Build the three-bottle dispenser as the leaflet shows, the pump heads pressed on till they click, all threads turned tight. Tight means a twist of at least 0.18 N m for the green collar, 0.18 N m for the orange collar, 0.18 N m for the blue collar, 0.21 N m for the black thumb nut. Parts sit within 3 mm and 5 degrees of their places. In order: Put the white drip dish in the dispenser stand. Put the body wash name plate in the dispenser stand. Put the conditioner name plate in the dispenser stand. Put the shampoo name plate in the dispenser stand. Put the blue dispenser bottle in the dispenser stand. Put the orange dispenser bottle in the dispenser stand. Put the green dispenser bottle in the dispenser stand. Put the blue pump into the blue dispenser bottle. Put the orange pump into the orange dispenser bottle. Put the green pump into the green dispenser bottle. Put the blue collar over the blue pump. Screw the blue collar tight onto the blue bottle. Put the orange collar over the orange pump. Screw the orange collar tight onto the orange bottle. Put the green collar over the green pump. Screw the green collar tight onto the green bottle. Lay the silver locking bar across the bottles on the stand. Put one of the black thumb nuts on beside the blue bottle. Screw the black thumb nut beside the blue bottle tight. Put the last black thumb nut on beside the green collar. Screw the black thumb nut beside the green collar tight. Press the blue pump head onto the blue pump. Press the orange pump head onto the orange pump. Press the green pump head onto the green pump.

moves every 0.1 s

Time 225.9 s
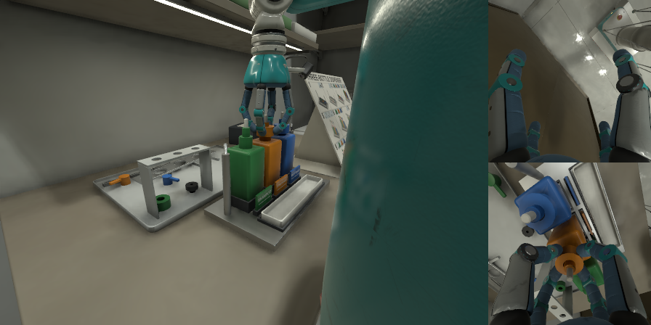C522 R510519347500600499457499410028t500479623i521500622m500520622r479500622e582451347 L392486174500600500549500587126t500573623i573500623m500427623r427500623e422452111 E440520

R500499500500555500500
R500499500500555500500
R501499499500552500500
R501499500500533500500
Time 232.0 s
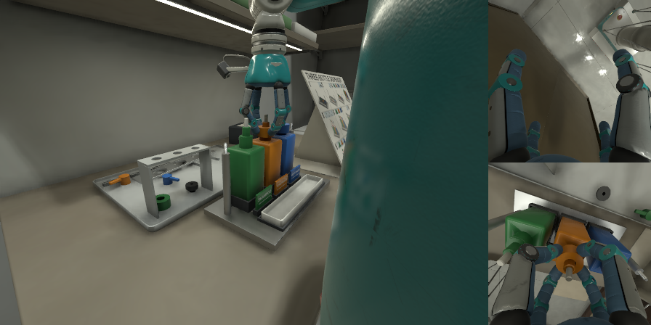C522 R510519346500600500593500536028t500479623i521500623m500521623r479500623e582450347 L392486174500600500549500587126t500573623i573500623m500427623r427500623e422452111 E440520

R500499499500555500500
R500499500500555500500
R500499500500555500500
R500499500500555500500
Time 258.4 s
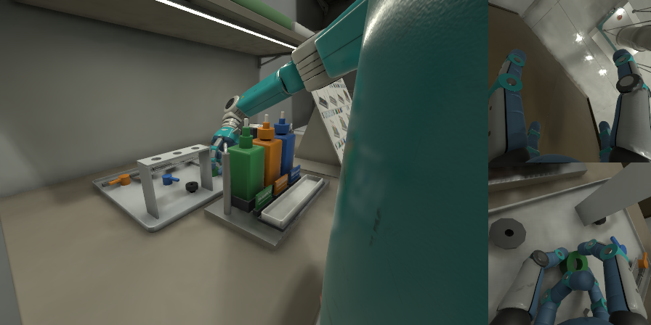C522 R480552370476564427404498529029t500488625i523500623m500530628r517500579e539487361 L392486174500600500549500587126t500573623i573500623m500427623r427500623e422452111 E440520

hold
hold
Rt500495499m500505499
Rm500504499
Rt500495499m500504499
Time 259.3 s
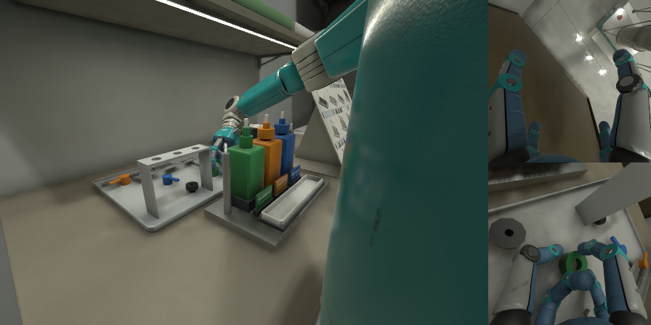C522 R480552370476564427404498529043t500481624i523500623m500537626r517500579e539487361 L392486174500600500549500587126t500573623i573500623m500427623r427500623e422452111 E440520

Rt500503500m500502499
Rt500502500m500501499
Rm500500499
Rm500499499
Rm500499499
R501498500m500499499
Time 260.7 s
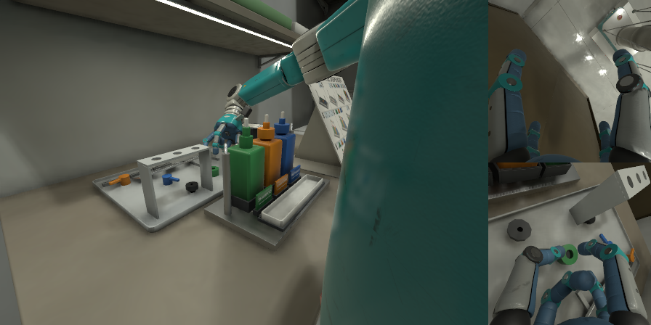C522 R482543375477564427404497528040t500483623i523500623m500536623r517500580e539484361 L392486174500600500549500587126t500573623i573500623m500427623r427500623e422452111 E440520

R499498498504487505500t500483500i511500500m500497500r452500543
R498498498506481508500t500482500i513500500m500501500r450500540
R498499497508476509500r456500524
R497498496510472511500r476500507
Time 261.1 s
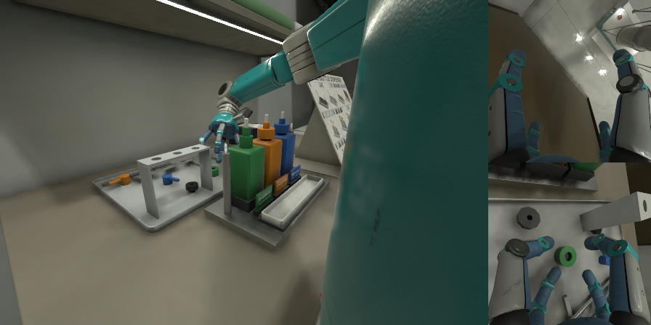C522 R481543374491569429401484496057t500465623i534500623m500535624r471500622e534484361 L392486174500600500549500587126t500573623i573500623m500427623r427500623e422452111 E440520

R498498496510469511500r489500502
R498498497510469511500
R497499496510469512500
R498499496510469512500
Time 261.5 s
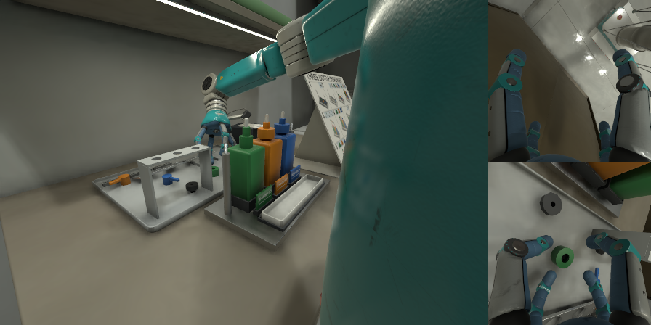C522 R480543373508579440419471450059t500464623i536500623m500536624r464500623e530481360 L392486174500600500549500587126t500573623i573500623m500427623r427500623e422452111 E440520

R498498496510468512500
R498498496510469512500
R498498497510469512500
R498498497510469511500
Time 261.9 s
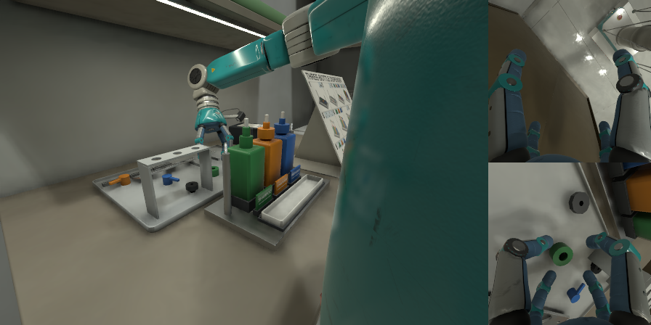C522 R480543372517589459457469415059t500464623i536500623m500536624r464500623e532477361 L392486174500600500549500587126t500573623i573500623m500427623r427500623e422452111 E440520

R498498496510469511500
R499498496510469512500
R499498497510469512500
R499498496510469512500
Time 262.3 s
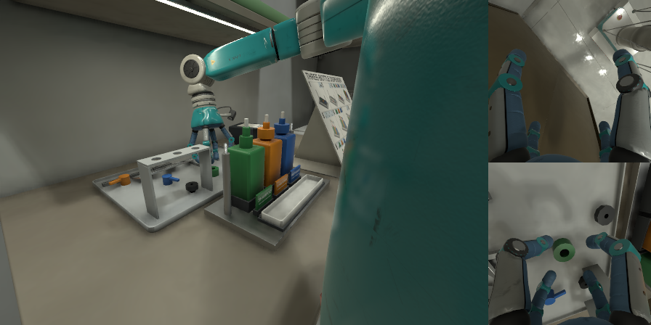C522 R478543371515597480506479402059t500464623i536500623m500536624r464500623e538473361 L392486174500600500549500587126t500573623i573500623m500427623r427500623e422452111 E440520

R499499496509469511500e515490500
R500499497509471510500
R500498497508474510500
R500499498506480508500
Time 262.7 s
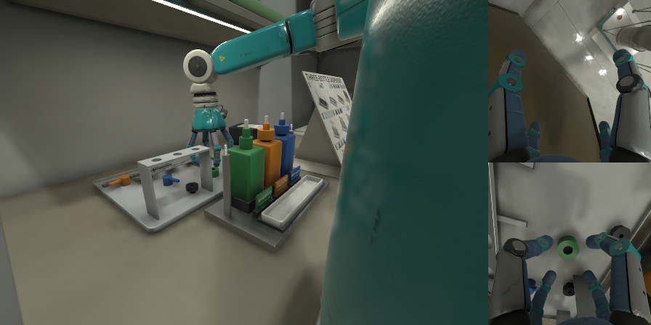C522 R478544370504600497548495412059t500464623i536500623m500536624r464500623e545470362 L392487174500600500549500587126t500573623i573500623m500427623r427500623e422452111 E440520

R500499498505486505500
R500499499502493503500
hold
R501499500500500500500
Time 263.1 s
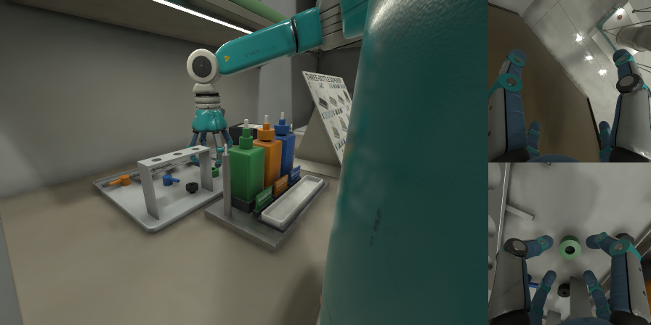C522 R478544370500600500556500417059t500464623i536500623m500536624r464500623e547469361 L392486174500600500549500587126t500573623i573500623m500427623r427500623e422452111 E440520

hold
Rt500505500i496500500m500495500r505500500
R500505500t500506500i495500500m500494500
R501512501500501500500t500506500i495500500r505500500
R501514501t500506500i495500500m500494500r506500500
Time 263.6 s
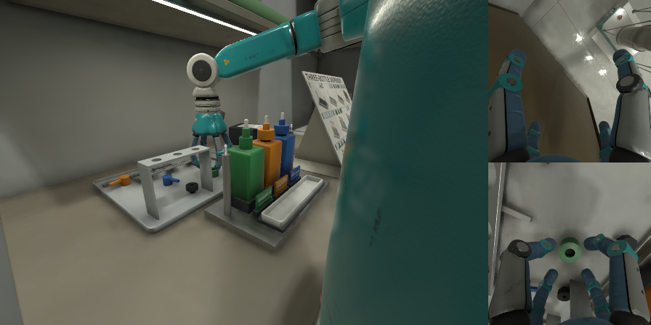C522 R478546370500600500556500417049t500469623i532500623m500531624r468500623e547470362 L392486174500600500549500587126t500573623i573500623m500427623r427500623e422452111 E440520

R501513500t500506500i495500500m500494500r505500500
R501510499t500506500i495500500m500494500r505500500
R501506499t500506500i495500500m500494500r506500500
Rt500506500i495500500m500494500r505500500
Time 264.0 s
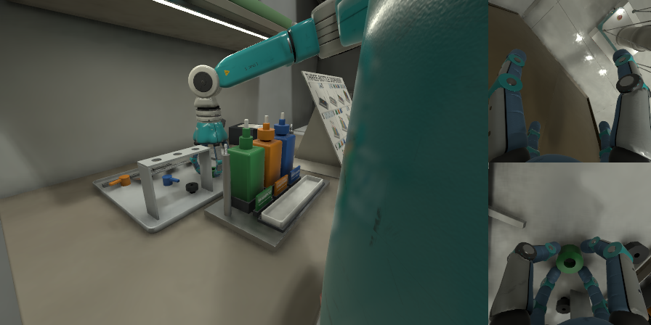C522 R478551370500600500555500417035t500476623i527500623m500525624r474500623e546472362 L392486174500600500549500587126t500573623i573500623m500427623r427500623e422452111 E440520

Rt500506500i495500500m500494500r506500500
R500499500t500504500i495500500r506500500
Rt500500499i495500500m500499499r506500500
Ri495500500r501500499
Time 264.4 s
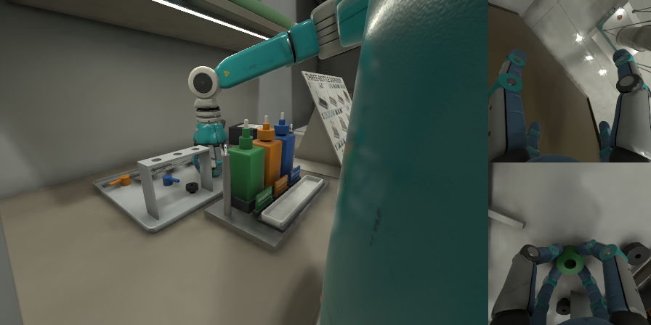C522 R478552370500600500555500417030t500479624i522500624m500523624r478500624e546472362 L392486174500600500549500587126t500573623i573500623m500427623r427500623e422452111 E440520

Rt500508497i493500497m500489496r509500496
Rt500517493i481500490m500477489r521500489
Rt500522489i473500484m500469483r530500483
Rt500518491i478500488m500474487r525500487
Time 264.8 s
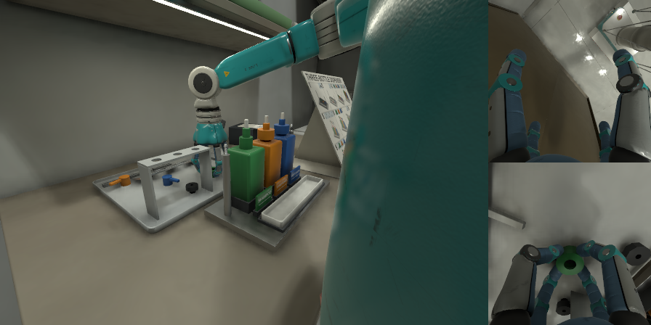C522 R478552370500600500555500417027t500481623i520500623m500521623r479500623e546473362 L392486174500600500549500587126t500573623i573500623m500427623r427500623e422452111 E440520

Rr524500487
R501497500500499500500
R502490499500496500500
R503482498500492501500
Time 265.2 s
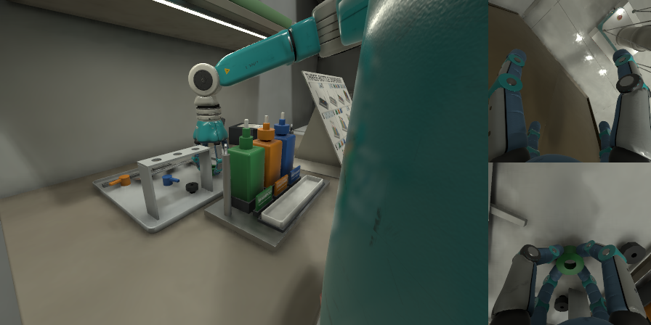C522 R478549370500600500559500419027t500481623i520500623m500521623r479500623e546472362 L392486174500600500549500587126t500573623i573500623m500427623r427500623e422452111 E440520

R507475496500483502500
R511471493499474503500
R515468488499468503500
R517466483500465503500
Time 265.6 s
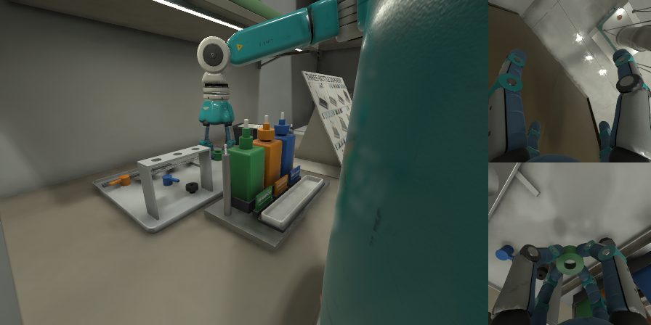C522 R483537366496600498586503448027t500481623i520500623m500521623r479500623e554466360 L392486174500600500549500587126t500573623i573500623m500427623r427500623e422452111 E440520

R516466479501464503500
R514468476501464502500
R513469474501464500500
R513470474500465500500
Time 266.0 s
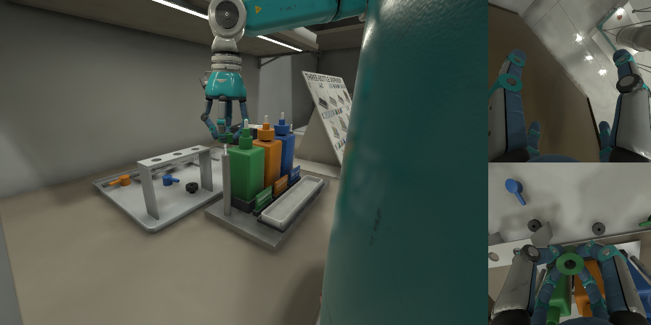C522 R490523356495600498600505500027t500481623i520500623m500521623r479500623e564459357 L392486174500600500549500587126t500573623i573500623m500427623r427500623e422452111 E440520

R513471473500465500500
R513471473501464499500
R512472473502464499500
R511474474501464499500
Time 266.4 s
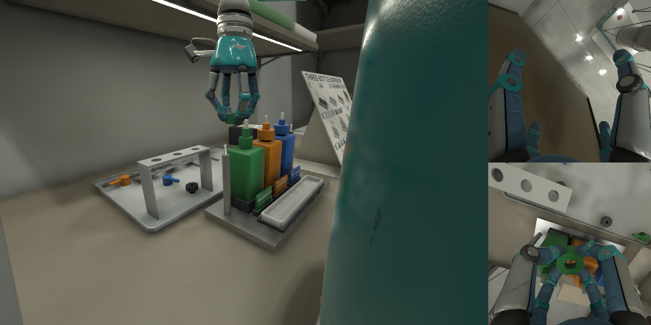C522 R495511344496600498585504552027t500481623i520500623m500521623r479500623e569454354 L392486174500600500549500587126t500573623i573500623m500427623r427500623e422452111 E440520

R511478474501464499500
R511482476501465499500
R509488479501467498500
R506495484502472498500
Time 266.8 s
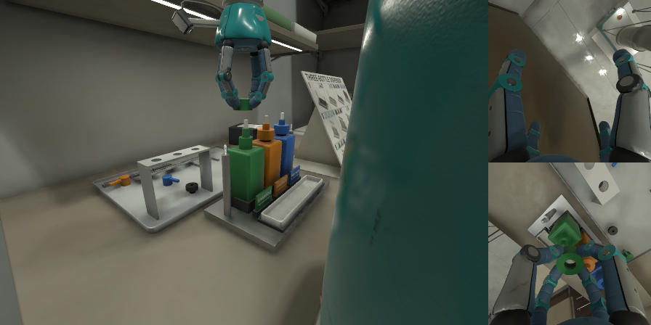C522 R500505335499600499549501587027t500481623i520500623m500521623r479500623e571452353 L392486174500600500549500587126t500573623i573500623m500427623r427500623e422452111 E440520

R504503490501480499500
R502508495500489500500
R501506499500496500500
R501502500500499500500
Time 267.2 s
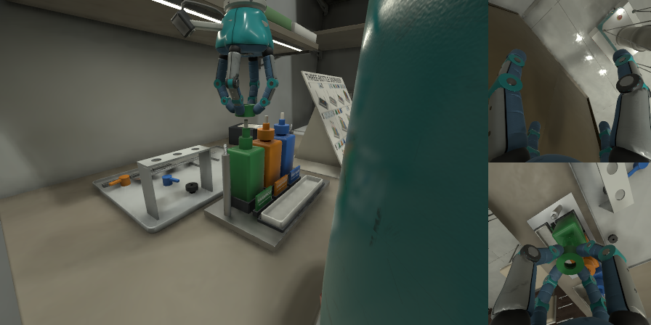C522 R501508333500600500536500593027t500481623i520500623m500521623r479500623e571452353 L392486174500600500549500587126t500573623i573500623m500427623r427500623e422452111 E440520

hold
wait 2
R501500500
R501501500
R501503500
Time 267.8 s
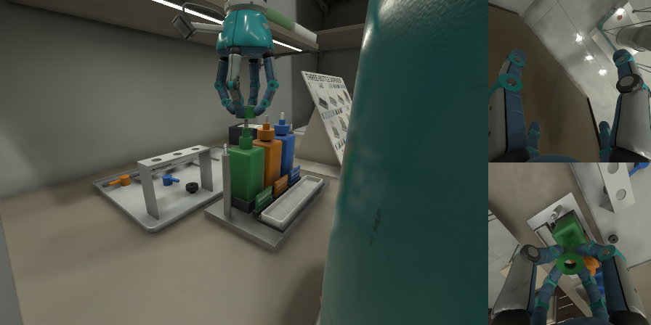C522 R501508333500600500536500593027t500481623i520500623m500521623r479500623e571452353 L392486174500600500549500587126t500573623i573500623m500427623r427500623e422452111 E440520

R501504499i478500488m499475487
R501505499
R500504500
R500504500
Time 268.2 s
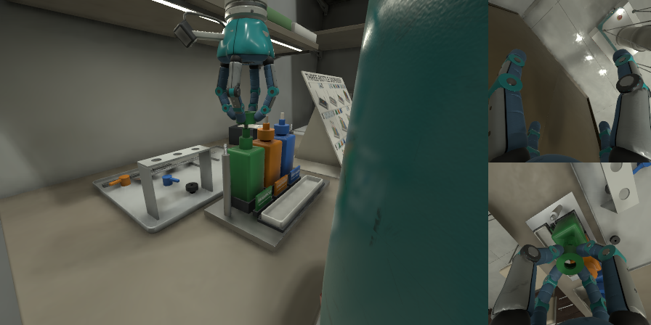C522 R501511333500600500536500593027t500481623i520500623m500521623r479500623e571453353 L392486174500600500549500587126t500573623i573500623m500427623r427500623e422452111 E440520

R500504500
R501505499m499475487
R501505499m499475487
R501504500m499475487
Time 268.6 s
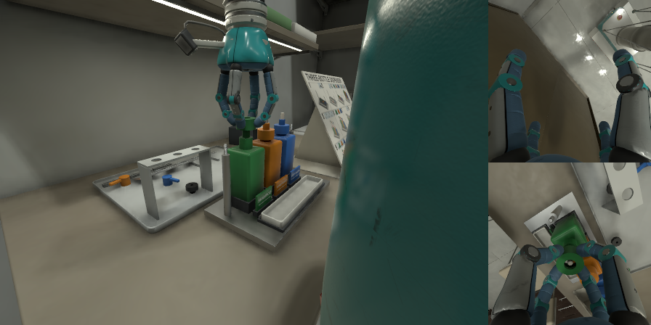C522 R501513333500600500536500593027t500481623i520500623m500521623r479500623e571453354 L392486174500600500549500587126t500573623i573500623m500427623r427500623e422452111 E440520

R500504500m499475487
R500505500m499475487
R501505500m499475487
R501504500m499475487
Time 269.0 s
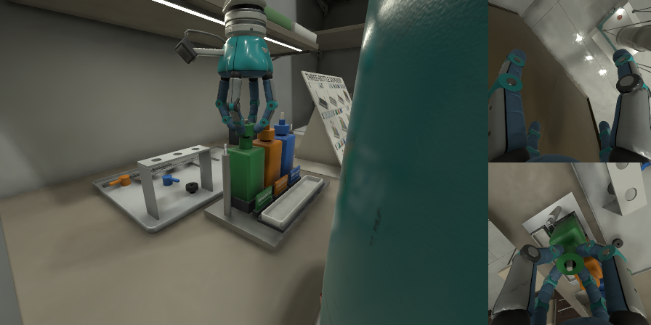C522 R501516333500600499536501593027t500481623i520500623m500521623r479500623e571454354 L392486174500600500549500587126t500573623i573500623m500427623r427500623e422452111 E440520

R501504500m499475487
R500504500m499475487
R500504499m498475487
Rm498475487
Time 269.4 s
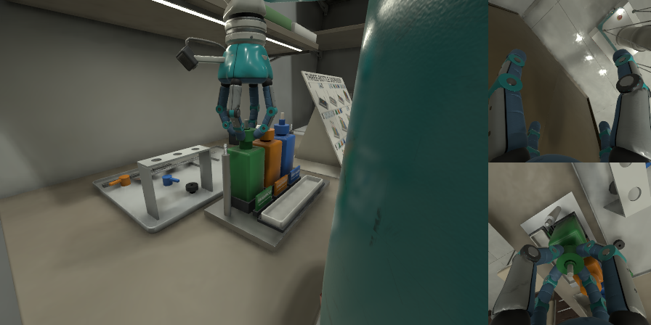C522 R501518333500600499536501593027t500481623i520500623m500521623r479500623e570455354 L392486174500600500549500587126t500573623i573500623m500427623r427500623e422452111 E440520

R501500500m498475487
R501499500t500520489i474500484m498471484r528500483
Rm498471484
Rm498471484
Rm498471484
Rm498471484
Rm498471484
Rt500515493i481500490m498478490r521500489
R500499500500501500500t500513494i483500491m498480491r519500490
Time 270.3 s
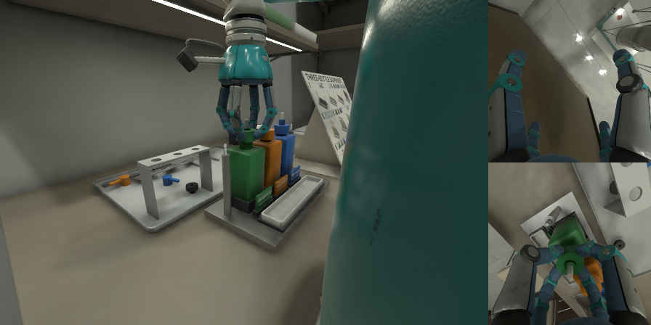C522 R501518333500600499536501593027t500481623i520500623m500522624r479500623e570454354 L392486174500600500549500587126t500573623i573500623m500427623r427500623e422452111 E440520

R500499500500503500500t500512495i484500492m498482492r518500492
R500499500500505500500i485500492m498482492r517500492
R501499500500515501500t500511495i485500493m498483493
R501499500500534500500i486500493m498484493r516500493
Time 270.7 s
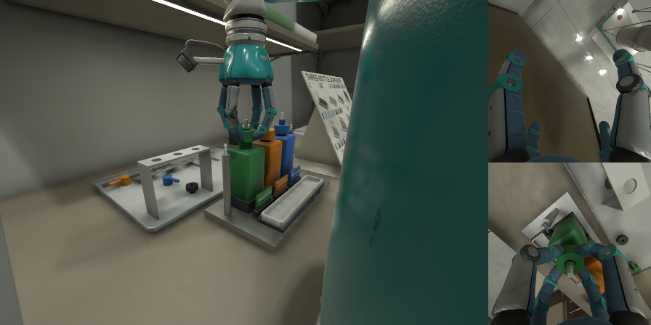C522 R501518333499600499552501585028t500480623i521500622m500522624r479500623e571454354 L392486174500600500549500587126t500573623i573500623m500427623r427500623e422452111 E440520

R500499500500548500500i486500494m498484494
R500499500500553500500t500511496m498484494r515500493
R500499500500555500500i487500494m498484494
R500499500500556500500m498484493
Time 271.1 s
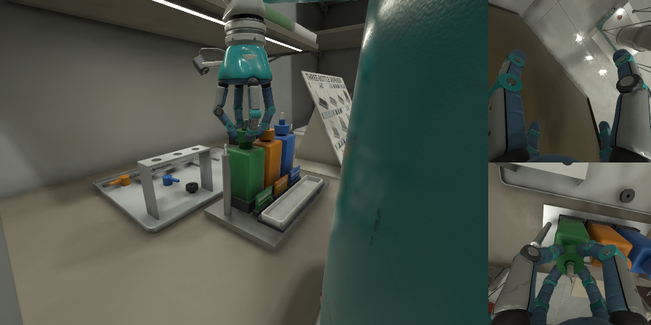C522 R501518333500600499598500522028t500480624i521500623m500522624r479500623e570455354 L392486174500600500549500587126t500573623i573500623m500427623r427500623e422452111 E440520

R500500499500555500500m498484493
R501500499500554500500m498484493
R501499500500555500500i486500494m498484493r516500493
R501500500500555500500t500512494i484500492m498482492r517500492
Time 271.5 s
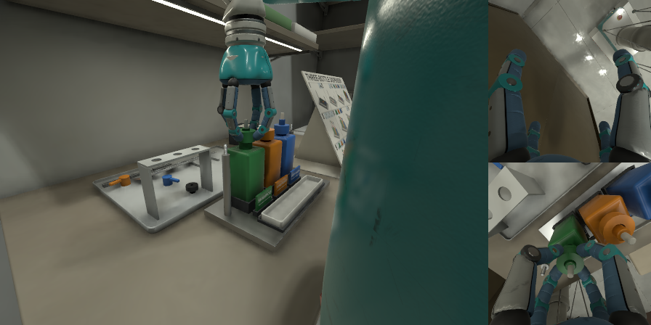C522 R501518333500600499583500444028t500480624i521500623m500522624r479500623e570455354 L392486174500600500549500587126t500573623i573500623m500427623r427500623e422452111 E440520

R500500500500555500500t500511495i486500494m498484493r516500493
R500499500499555500500m498484493
R500499500499554500500t500512495i484500493m498482492r517500492
R501500500500554500500t500511495i486500494m498484493r516500493
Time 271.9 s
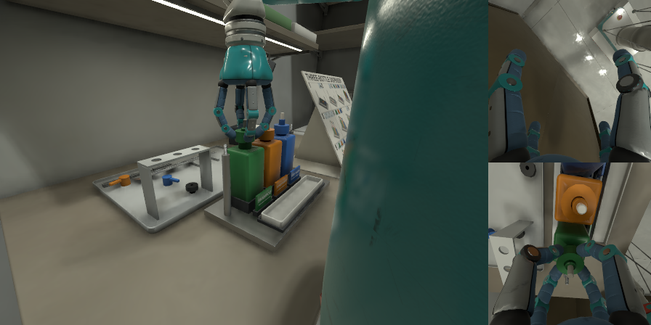C522 R501518333499600499517499401028t500481624i521500623m500522624r479500623e570455354 L392486174500600500549500587126t500573623i573500623m500427623r427500623e422452111 E440520

R501500499500555500500t500510496i487500495m498485494r515500494
R501500499500555500500t500511495i486500494m498484493r516500493e500496499
R500500500499554500500t500512495i484500493m497482492r517500492
R500500500499555500500t500513494i483500492m497480491r519500491
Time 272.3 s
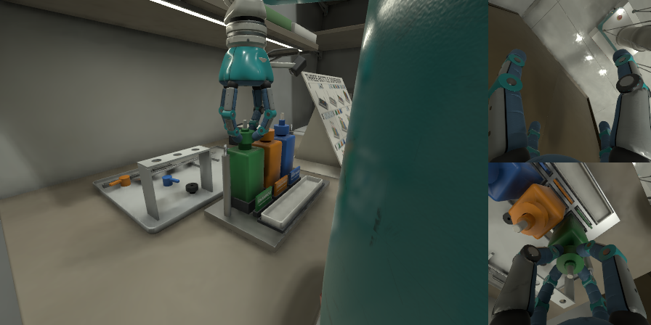C522 R501519333499600499440498420028t500481624i521500623m500522624r479500623e571454354 L392487174500600500549500587126t500573623i573500623m500427623r427500623e422452111 E440520

R501500500500545500500t500512495i485500493m497482492r517500492
R500499500500523500500t500513494i483500492m497480491r519500491
R500499500500506500500t500514493i482500491m497480490r520500490
Rt500512495i485500493m497482492r517500492
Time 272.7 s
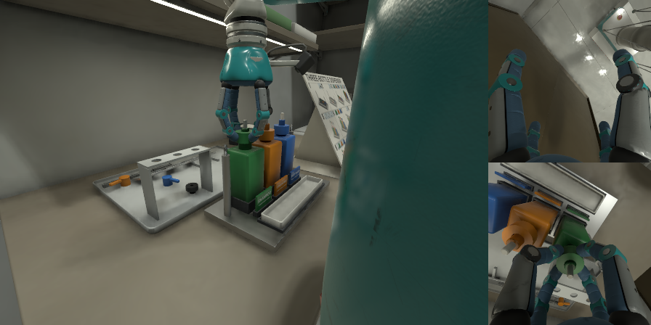C522 R501519333499600499418499443028t500480624i521500623m500522624r479500623e571454354 L392487174500600500549500587126t500573623i573500623m500427623r427500623e422452111 E440520

Rt500510496i488500494m498485494r515500493
Rt500506498i493500497m499491497r509500497
R500499500500499500500t500501500i499500500m500499500r501500500
R500499500500496500500t500499500i501500500m500501500r499500500
R500500499500492500500t500498500i502500500m500502500r498500500
R500500499500482500500t500497499i503500499m500503499r497500499
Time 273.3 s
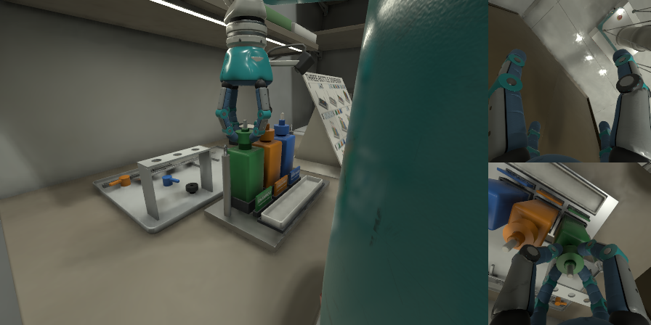C522 R501519333499600499422499438032t500478624i523500623m500524624r477500624e571454354 L392487174500600500549500587126t500573623i573500623m500427623r427500623e422452111 E440520

R500500500500464500500t500493499i507500500m500506499r494500499
R500499500500451500500m500505499
R500499499500446500500t500496500i503500501m500503500r497500500
R501499499500445500500
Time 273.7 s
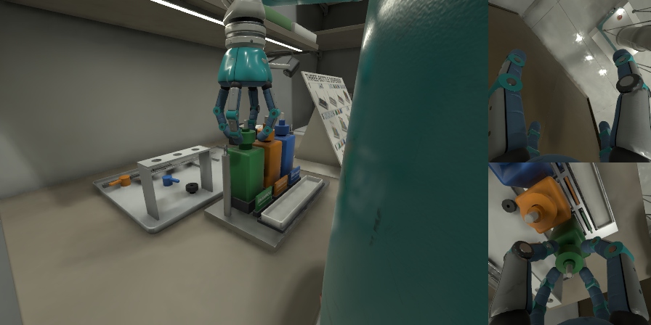C522 R501519333500600499476499403043t500472623i528500623m500528623r472500623e570455354 L392487174500600500549500587126t500573623i573500623m500427623r427500623e422452111 E440520

R501499499500445500500
R501499500500445500500m500499500
R501499500500446501500
R501499500501445501500
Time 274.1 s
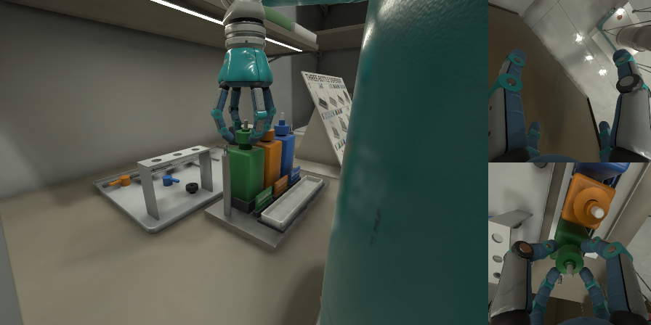C522 R501519333500600498554499416043t500472623i528500623m500528624r472500623e570455354 L392487174500600500549500587126t500573623i573500623m500427623r427500623e422452111 E440520

R501499499501444500500
R501499499500445500500
R500498500500445500500
R500498500500445500500e499496499
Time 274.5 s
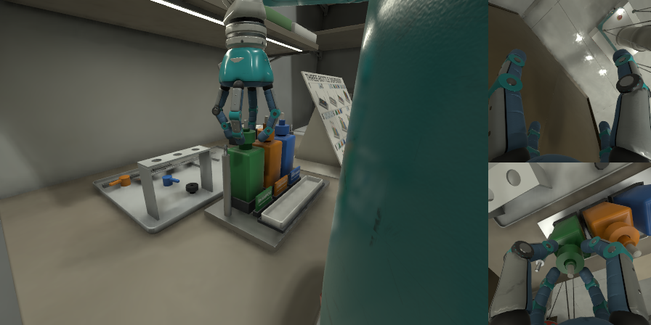C522 R501519333500600499598500483043t500472623i528500623m500528623r472500623e570456354 L392487174500600500549500587126t500573623i573500623m500427623r427500623e422452111 E440520

R501499500500445500500
R501499500500445501500
R501499500500445501500
R501499500500445500500
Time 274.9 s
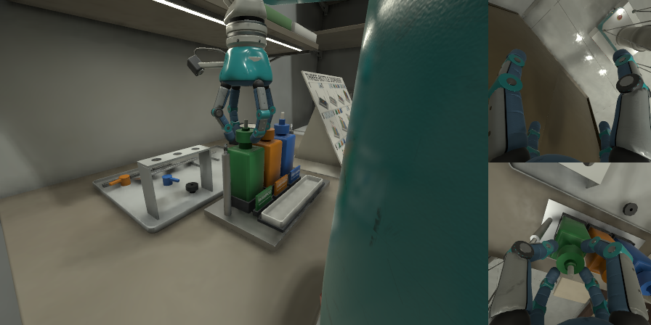C522 R501519333499600499580501561043t500472623i528500623m500528623r472500623e571454354 L392486174500600500549500587126t500573623i573500623m500427623r427500623e422452111 E440520

R500499500500445500500
R500499500500445500500
R500499500501445500500
R501499500501445501500
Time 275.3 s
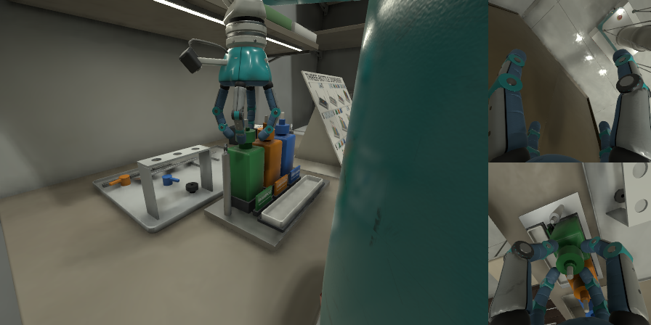C522 R501519333500600499510501599043t500472623i528500623m500528623r472500623e570455354 L392486174500600500549500587126t500573623i573500623m500427623r427500623e422452111 E440520

R500498500500445500500
R500498500500445500500
R500499500500445500500
R501499500500445500500
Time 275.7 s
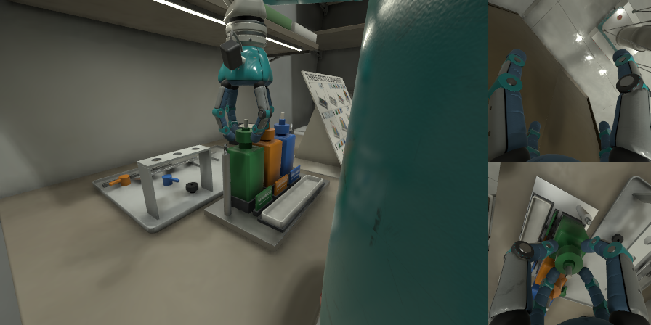C522 R501519333499600499434500575043t500472623i528500623m500528623r472500623e571455354 L392486174500600500549500587126t500573623i573500623m500427623r427500623e422452111 E440520

R501499499500445500500
R500499499500445500500
R500499500500445500500
R500499500500455500500
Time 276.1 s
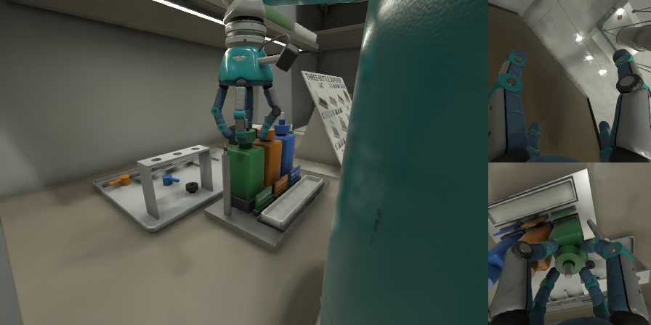C522 R501519333499600499400499503043t500472623i528500623m500528623r472500623e571455354 L392486174500600500549500587126t500573623i573500623m500427623r427500623e422452111 E440520

R501499500500477500500
hold
hold
Rt500504500i496500500m500496500r503500500
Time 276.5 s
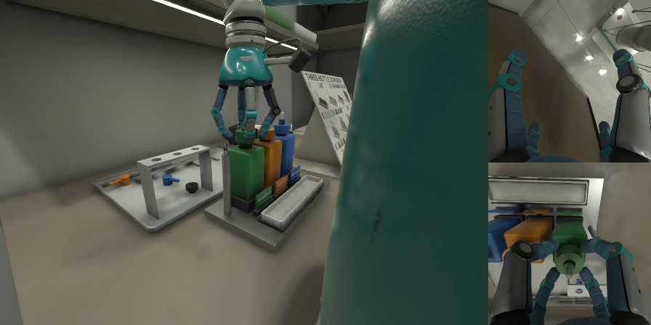C522 R501519333500600499402499483043t500472623i528500623m500528623r472500623e571456354 L392486174500600500549500587126t500573623i573500623m500427623r427500623e422452111 E440520

R500499499501502500500t500506500i494500500m500494500r505500500
R500499499500504500500t500506500r505500500
R500498500500509500500t500506500i494500500m500494500r505500500
R501499500500526500500t500506500i494500500m500494500r505500500
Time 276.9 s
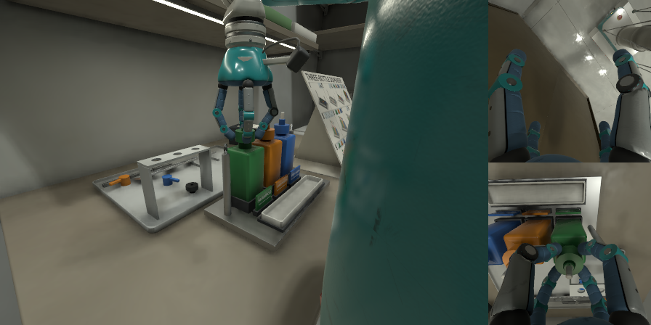C522 R501519333500600499401500490031t500478624i522500624m500523624r477500623e570456354 L392486174500600500549500587126t500573623i573500623m500427623r427500623e422452111 E440520

R501499500500544500500t500501500i494500500m500499500r505500500
R501499500500553500500t500505498i494500497m500493497r505500498e501496499
R501500500500555500500t500510495i487500493m500486493r512500494
R500499500500556500500t500514493i481500490m500480490r518500491
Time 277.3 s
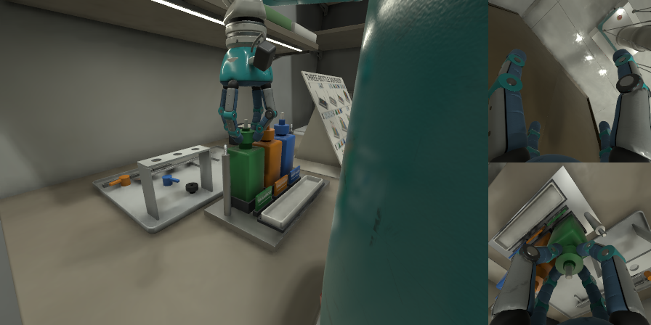C522 R501519333499600499419500558029t500479624i521500624m500521624r478500623e571455354 L392487174500600500549500587126t500573623i573500623m500427623r427500623e422452111 E440520

R501499499500556500500t500514493r518500491
R501499499500556500500
R501499500500556500500
R500499500500556500500
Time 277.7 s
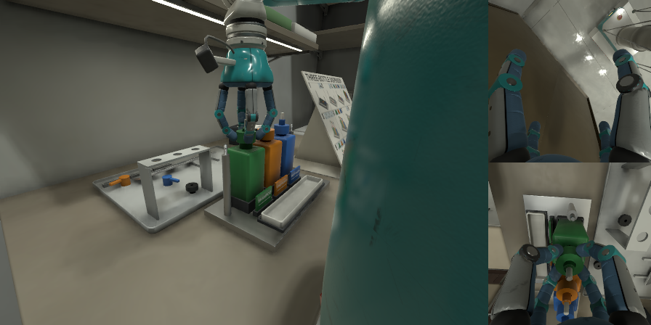C522 R501519333500600499489501599028t500480623i520500623m500521623r479500623e571455354 L392487174500600500549500587126t500573623i573500623m500427623r427500623e422452111 E440520

R500499500500555500500
R501499499500556500500
R501499499500556500500
R501499499500555500500
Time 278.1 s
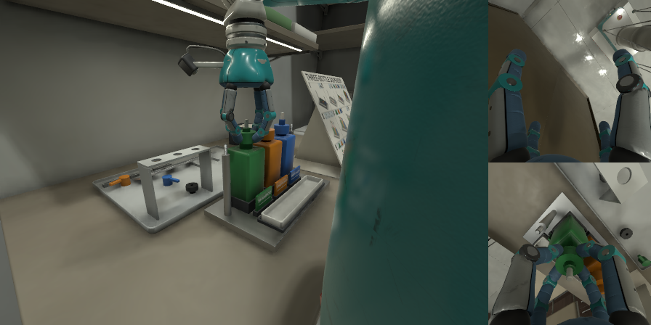C522 R501519333500600499566501575028t500480623i520500623m500521623r479500623e570455354 L392487174500600500549500587126t500573623i573500623m500427623r427500623e422452111 E440520

R500499500500555500500
R500498500500555500500
R500498499500555500500
R500499499500556500500e499495499
